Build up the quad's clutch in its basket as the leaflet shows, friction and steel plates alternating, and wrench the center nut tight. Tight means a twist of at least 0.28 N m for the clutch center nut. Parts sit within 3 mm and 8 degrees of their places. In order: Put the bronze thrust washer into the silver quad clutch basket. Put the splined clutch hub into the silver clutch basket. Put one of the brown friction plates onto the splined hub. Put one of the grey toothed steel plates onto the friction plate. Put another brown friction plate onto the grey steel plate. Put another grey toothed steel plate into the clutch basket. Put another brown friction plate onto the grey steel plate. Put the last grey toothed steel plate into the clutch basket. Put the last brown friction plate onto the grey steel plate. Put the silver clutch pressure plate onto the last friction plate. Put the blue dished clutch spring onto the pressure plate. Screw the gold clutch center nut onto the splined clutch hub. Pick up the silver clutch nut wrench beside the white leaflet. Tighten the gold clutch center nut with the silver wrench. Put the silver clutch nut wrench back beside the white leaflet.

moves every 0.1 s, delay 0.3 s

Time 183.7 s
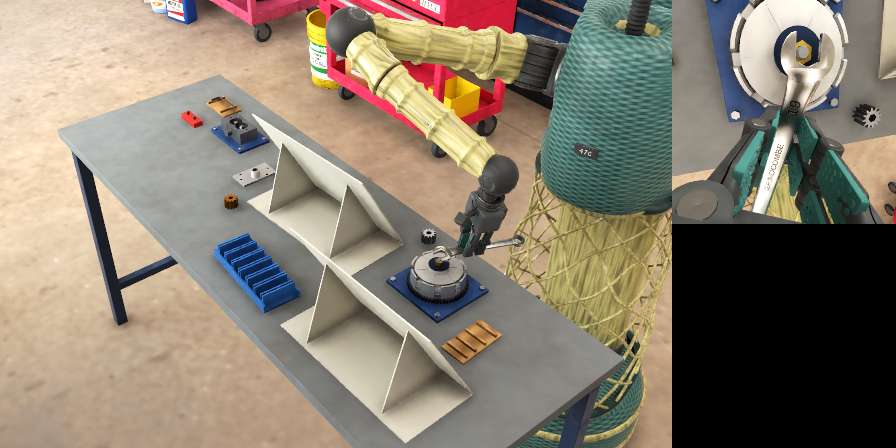C538 R579793608488598518474479594021e509690677

R501506500
R500505500e499505499
R501504500e499506499
R500502500
hold
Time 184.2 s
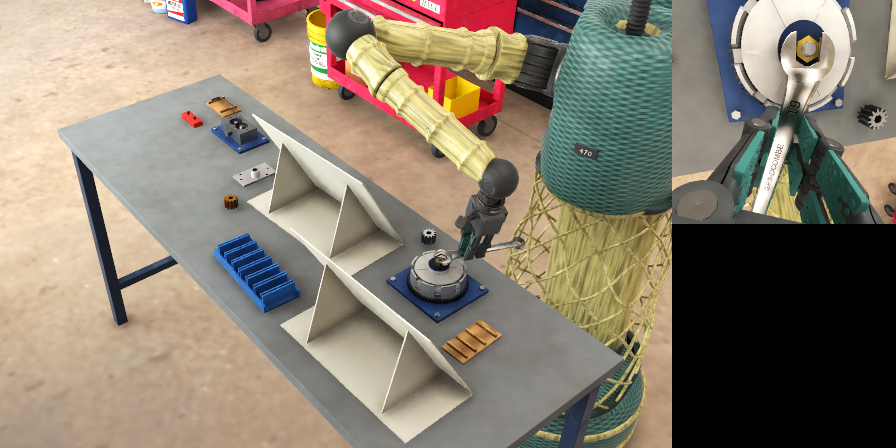C538 R579796608489598518473480594021e508691676

R500500501
R499500502
R499499503
R499499502499500498500
R499499502496501497500
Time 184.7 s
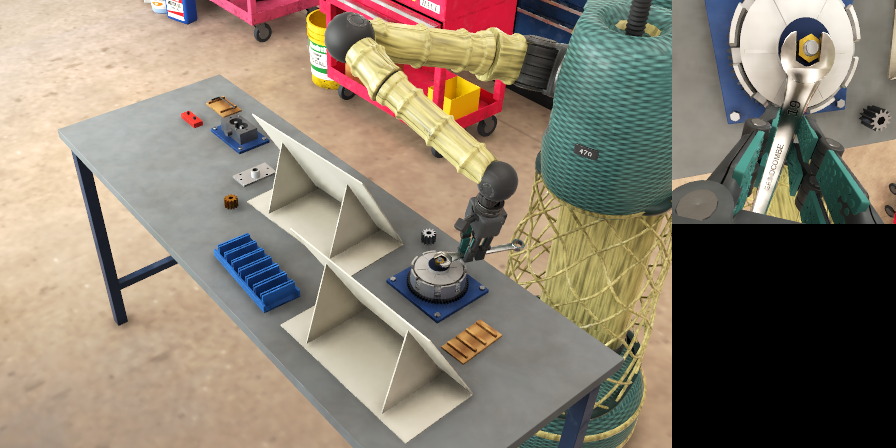C538 R579797608489598518473480594021e508693676

R499498502494501496500
R499498503493501495500
R499498502492502495500
R499498502494502496500
R500498501495501497500e495507517
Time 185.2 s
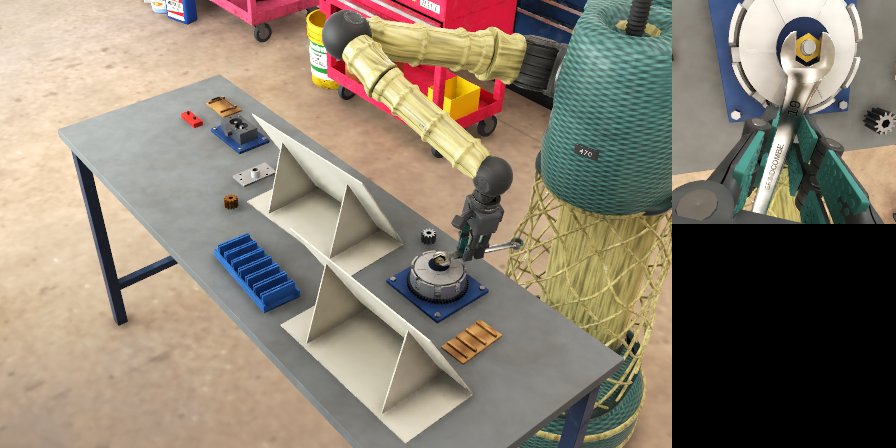C538 R579797609493599512471486595020e506694683

R500499501
R500500500499501500500
R501501500
R501502499
R500502499
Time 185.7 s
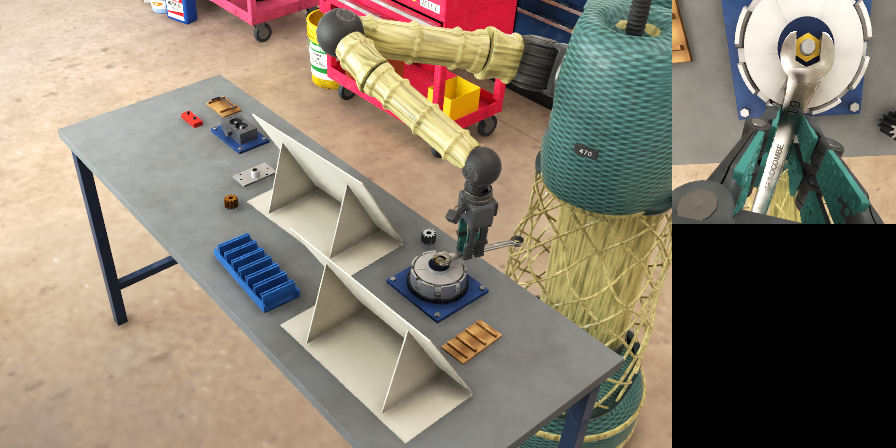C538 R578796610500600501470499595020e503698693

R500501499
R501500500
R501500500
hold
hold
